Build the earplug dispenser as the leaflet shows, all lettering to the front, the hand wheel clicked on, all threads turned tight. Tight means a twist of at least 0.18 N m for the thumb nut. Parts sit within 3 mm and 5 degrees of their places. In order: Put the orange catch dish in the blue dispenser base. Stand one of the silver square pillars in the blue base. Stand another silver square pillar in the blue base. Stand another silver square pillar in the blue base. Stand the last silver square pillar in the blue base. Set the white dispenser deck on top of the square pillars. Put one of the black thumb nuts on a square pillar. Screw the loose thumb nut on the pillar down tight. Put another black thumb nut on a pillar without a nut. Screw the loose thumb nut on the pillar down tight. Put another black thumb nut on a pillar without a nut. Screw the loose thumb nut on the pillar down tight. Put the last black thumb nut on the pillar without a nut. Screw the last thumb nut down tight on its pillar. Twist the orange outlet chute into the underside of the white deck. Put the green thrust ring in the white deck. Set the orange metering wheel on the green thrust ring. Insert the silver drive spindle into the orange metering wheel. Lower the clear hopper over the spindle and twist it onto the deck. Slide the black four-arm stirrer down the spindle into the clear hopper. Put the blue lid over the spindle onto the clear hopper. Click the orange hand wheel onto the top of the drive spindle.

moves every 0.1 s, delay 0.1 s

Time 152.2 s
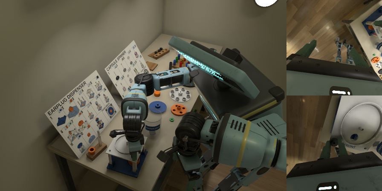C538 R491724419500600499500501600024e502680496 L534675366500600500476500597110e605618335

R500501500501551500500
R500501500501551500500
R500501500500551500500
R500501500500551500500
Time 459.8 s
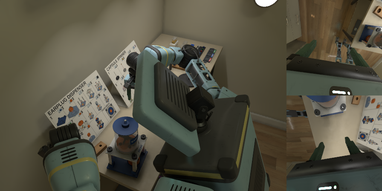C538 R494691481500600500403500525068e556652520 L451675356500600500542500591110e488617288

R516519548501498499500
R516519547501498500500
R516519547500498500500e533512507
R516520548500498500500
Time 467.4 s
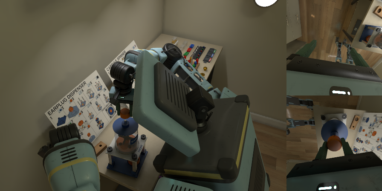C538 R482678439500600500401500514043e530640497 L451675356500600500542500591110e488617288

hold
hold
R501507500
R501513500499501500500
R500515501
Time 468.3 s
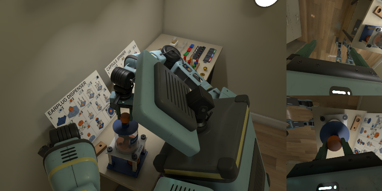C538 R482684439500600500401500514043e529643499 L451675356500600500542500591110e488617288

R500500500
R500502500
R500504500500500499500
R500506500
R500506500
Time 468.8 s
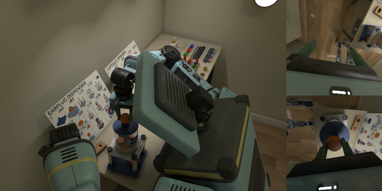C538 R482685439500600500401501514043e529643499 L451675356500600500542500591110e488617288

R500506500
R500505500
R500505500
R500506500
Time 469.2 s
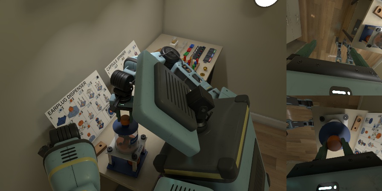C538 R482688439501600500401501514043e529645499 L451675356500600500542500591110e488617288

R500505500
R500500500
hold
hold
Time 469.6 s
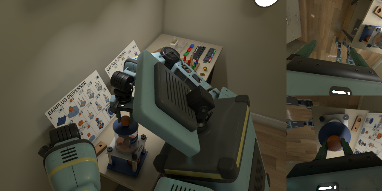C538 R482689439501600500401501514043e529645499 L451675356500600500542500591110e488617288

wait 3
R500503500
R500505500
R500507500
R500509501
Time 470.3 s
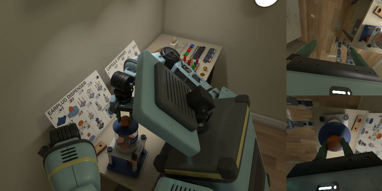C538 R482689439500600500401501514043e529645499 L451675356500600500542500591110e488617288

R500510501
R500511501
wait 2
R499508501
R499505501
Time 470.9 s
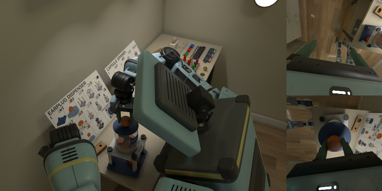C538 R482689439500600500401500514043e529645499 L451675356500600500542500591110e488617288

R499502501
R500500500
hold
hold
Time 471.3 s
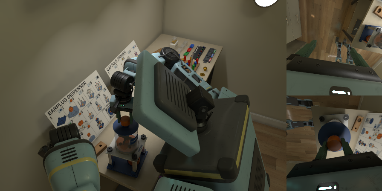C538 R482689439501600499401501514043e529646499 L451675356500600500542500591110e488617288

hold
R500500500500500500513
hold
hold
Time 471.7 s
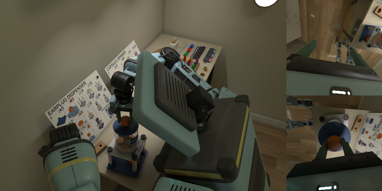C538 R482689439501600500401501514056e529645499 L451675356500600500542500591110e488617288

hold
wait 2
R500490500
R501479502500500500506
R506472510
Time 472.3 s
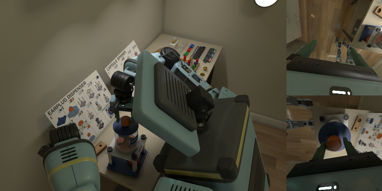C538 R482688439501600500401501514056e529645499 L451675356500600500542500591110e488617288

R513473521500500500511
R521482533
R526493542501500500511e535503528
R528498545e539506529
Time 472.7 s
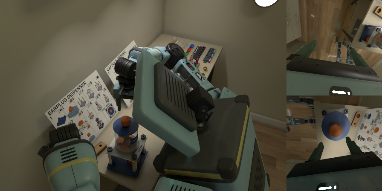C538 R488677450500600500401500514079e540642507 L451675356500600500542500591110e488617288

R528499544500500499509e540509527
R526500541e537511523
R523500538500500499504e534511519
R518499528e527507513
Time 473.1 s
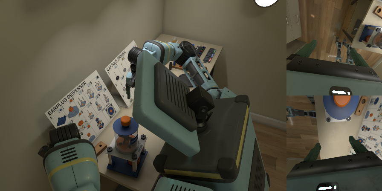C538 R500677469501600500401501514096e556647518 L451675356500600500542500591110e488617288

R511500518e519502507
R505500508e509498502
hold
R500500500
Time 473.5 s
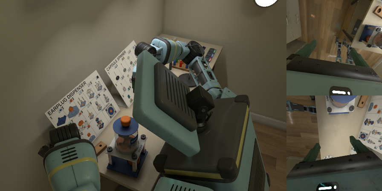C538 R504676476501600500401501514096e561647520 L451675356500600500542500591110e488617288

hold
hold
hold
hold
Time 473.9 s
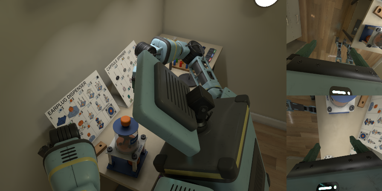C538 R504676476501600500401501514096e561647520 L451675356500600500542500591110e488617288

hold
hold
hold
hold
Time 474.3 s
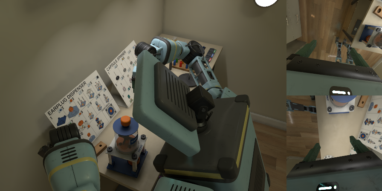C538 R504676476501600500401501514096e561647520 L451675356500600500542500591110e488617288

hold
hold
hold
hold
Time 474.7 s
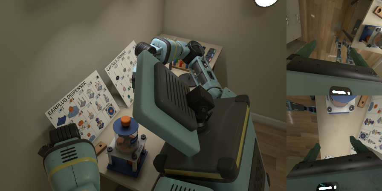C538 R504676476501600500401501514096e561647520 L451675356500600500542500591110e488617288

done
